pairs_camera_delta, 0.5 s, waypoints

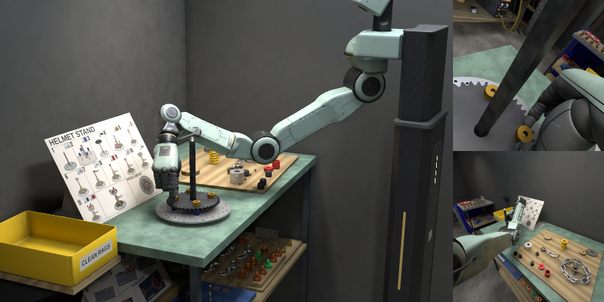R -166 140 2074, 9 97 23, -11 24 -97, 12, tips 19 35 148, 21 79 150, 8 53 76, -13 51 68. Camera 763, 0 -96 -27

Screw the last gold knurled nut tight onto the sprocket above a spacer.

position x=+1 y=-1 z=-1 rotation rx=-0.5 ry=-23.2 rz=-6.7 grip=-1 thumb thumb_x=+0 thumb_y=-1 thumb_z=+1 index index_x=-1 index_y=+0 index_z=+1 middle middle_x=-1 middle_y=-1 middle_z=+14 ring ring_x=+0 ring_y=-3 ring_z=+12
